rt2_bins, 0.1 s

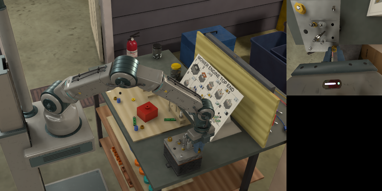R 572 -331 835, 0 0 -100, 99 11 0, 16. Base. Camera -26 -1170 1926, 29 73 -62, 93 -38 0

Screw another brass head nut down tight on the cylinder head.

0 128 128 128 128 128 82 255 128 128 128
